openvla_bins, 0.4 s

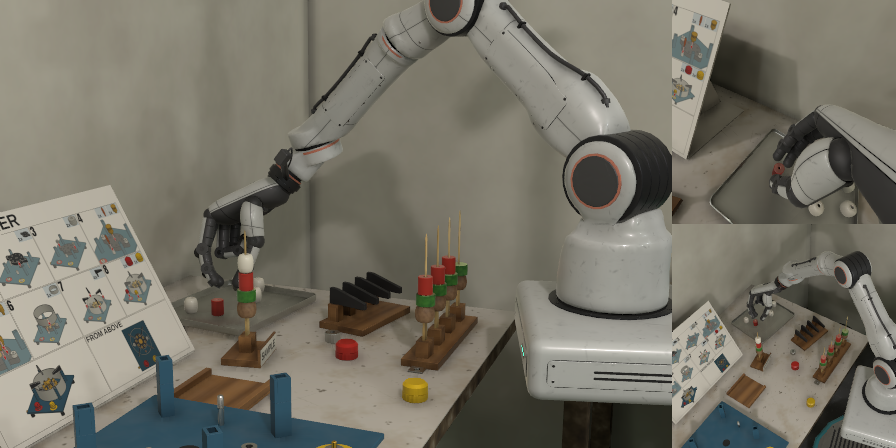R -195 95 1675, -10 99 -13, -95 -5 31, 21, tips 21 45 177, 34 88 178, 9 88 178, -14 57 94, -30 55 84. Base. Camera 522, 0 -98 -21

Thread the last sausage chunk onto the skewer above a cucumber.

117 134 133 127 140 129 40 128 128 128 128 128 128 128 128 128 128 128 128 128 128 128 128 128 128
